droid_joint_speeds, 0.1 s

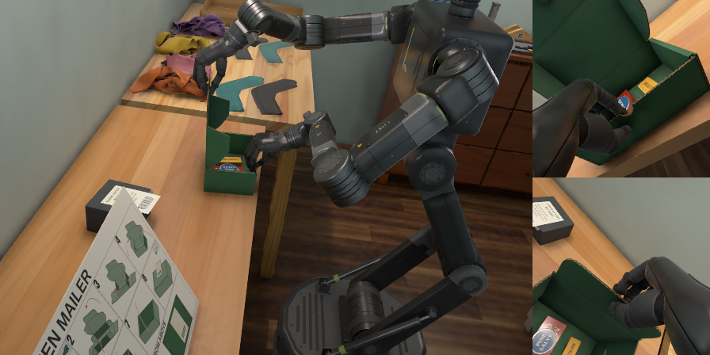R joints 71 14 -64 83 42 -82 44, 572 0 1051, 0 0 -100, 97 25 0, 0, tips 18 41 124, 25 54 125, 4 52 124, -13 50 122, -27 51 110. L joints 45 21 -90 106 -11 -86 91, 426 8 848, 31 0 -95, -95 -2 -31, 0, tips 16 -40 123, 22 -52 124, 4 -51 125, -13 -50 121, -27 -51 110. Torso joints 374. Base. Camera 413 1236 1580, -2 -85 -53, -99 -6 13

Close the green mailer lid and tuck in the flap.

[-0.07, 0.08, -0.03, 0.22, -0.18, 0.07, 0.12, 1.00, 0.000, 0.000, 0.000, 0.000, 0.000, 0.000, 0.000, 0.000, 0.000, 0.000, 0.000, 0.000, 0.000, 0.000, 0.000, 0.00, 0.00, 0.00, 0.00, 0.00, 0.00, 0.00, 1.00, 0.000, 0.000, 0.000, 0.000, 0.000, 0.000, 0.000, 0.000, 0.000, 0.000, 0.000, 0.000, 0.000, 0.000, 0.000, 0.000, 0.000, 0.000, 0.00]
